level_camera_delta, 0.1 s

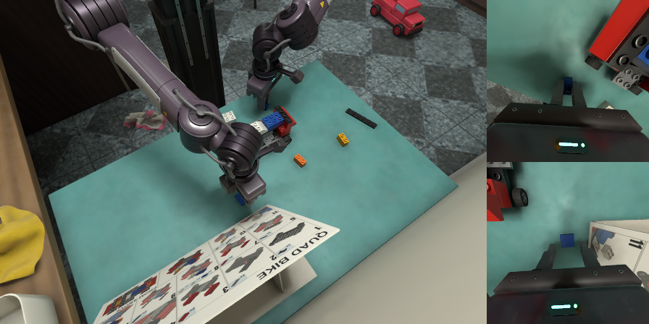R -15 602 242, 0 100 0, 57 0 -82, 48. L 46 625 535, 0 100 0, -56 0 -83, 15. Base. Camera 644, -2 88 47, 100 2 0

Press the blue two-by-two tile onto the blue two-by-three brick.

R500500500 L500495500500501500493 B500500500
